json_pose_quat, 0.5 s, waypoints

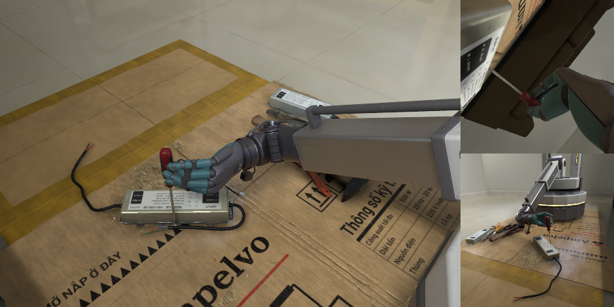R 737 163 155, 75 66 7, -66 74 13, 17, tips 13 29 125, 24 60 122, 6 61 126, -12 60 118, -27 79 107. Camera 325 434 655, 51 -53 -68, -72 -69 0
{"arm": {"position": [0.737, 0.163, 0.155], "rotation": [0.666, -0.199, 0.653, 0.301], "gripper": 0.017, "thumb": [0.013, 0.029, 0.125], "index": [0.024, 0.060, 0.122], "middle": [0.006, 0.061, 0.126], "ring": [-0.012, 0.060, 0.118], "little": [-0.027, 0.079, 0.107]}}

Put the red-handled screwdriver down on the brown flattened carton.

{"arm": {"position": [0.736, 0.164, 0.146], "gripper": 0.001, "thumb": [0.014, 0.050, 0.119], "index": [0.022, 0.053, 0.121], "middle": [0.006, 0.051, 0.122], "ring": [-0.012, 0.059, 0.117]}}
